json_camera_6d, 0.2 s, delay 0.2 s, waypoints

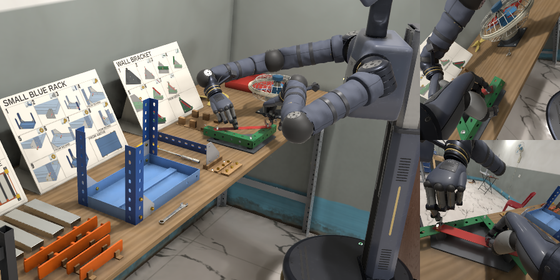R 94 -54 2126, 40 89 20, 18 14 -97, 0, tips 15 45 121, 17 54 126, 7 43 74, -10 40 66, -21 39 59. L 247 -58 2128, -7 90 42, 49 40 -78, 23, tips 15 -22 124, 15 -77 126, 6 -44 74, -10 -41 66, -21 -40 59. Base. Camera 1638, 5 -92 -39
{"right": {"position": [0.094, -0.054, 2.126], "rotation": [0.899, -0.425, 0.104, 0.178, 0.137, -0.974], "gripper": 0.000, "thumb": [0.015, 0.045, 0.121], "index": [0.017, 0.054, 0.126], "middle": [0.007, 0.043, 0.074], "ring": [-0.010, 0.040, 0.066], "little": [-0.021, 0.039, 0.059]}, "left": {"position": [0.247, -0.058, 2.128], "rotation": [0.870, -0.149, 0.470, 0.488, 0.399, -0.776], "gripper": 0.023, "thumb": [0.015, -0.022, 0.124], "index": [0.015, -0.077, 0.126], "middle": [0.006, -0.044, 0.074], "ring": [-0.010, -0.041, 0.066], "little": [-0.021, -0.040, 0.059]}, "base": [0.000, 0.000, 0.000]}

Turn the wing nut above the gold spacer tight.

{"right": {"position": [0.096, -0.043, 2.130], "rotation": [0.901, -0.425, 0.093, 0.169, 0.146, -0.975], "gripper": 0.000, "thumb": [0.015, 0.045, 0.123], "index": [0.018, 0.046, 0.123], "middle": [0.007, 0.043, 0.074], "ring": [-0.010, 0.040, 0.066], "little": [-0.021, 0.039, 0.060]}, "left": {"position": [0.213, -0.065, 2.141], "rotation": [0.782, -0.208, 0.587, 0.619, 0.370, -0.693], "gripper": 0.020, "thumb": [0.015, -0.022, 0.124], "index": [0.015, -0.069, 0.125], "middle": [0.006, -0.044, 0.074], "ring": [-0.010, -0.041, 0.066], "little": [-0.021, -0.040, 0.059]}, "base": [0.000, 0.000, 0.000]}
